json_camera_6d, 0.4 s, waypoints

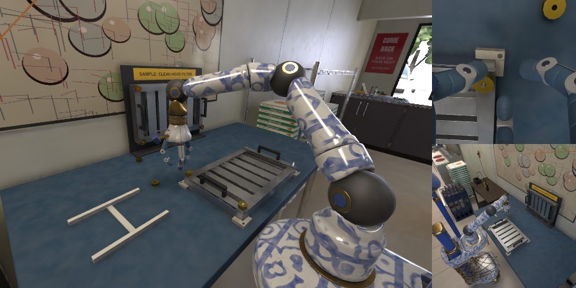R -135 68 704, -7 92 38, -37 -38 85, 37, tips 0 -26 146, 23 12 146, -23 14 146. Base. Camera 1301, 7 -92 -39
{"arm": {"position": [-0.135, 0.068, 0.704], "rotation": [-0.926, 0.086, -0.367, -0.371, -0.376, 0.849], "gripper": 0.037, "thumb": [0.000, -0.026, 0.146], "index": [0.023, 0.012, 0.146], "middle": [-0.023, 0.014, 0.146]}, "base": [0.000, 0.000, 0.000]}

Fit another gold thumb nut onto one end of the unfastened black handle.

{"arm": {"position": [-0.214, 0.091, 0.703], "rotation": [-0.671, 0.241, -0.701, -0.739, -0.303, 0.602], "gripper": 0.039, "thumb": [0.000, -0.027, 0.146], "index": [0.024, 0.013, 0.146], "middle": [-0.024, 0.014, 0.146]}, "base": [0.000, 0.000, 0.000]}
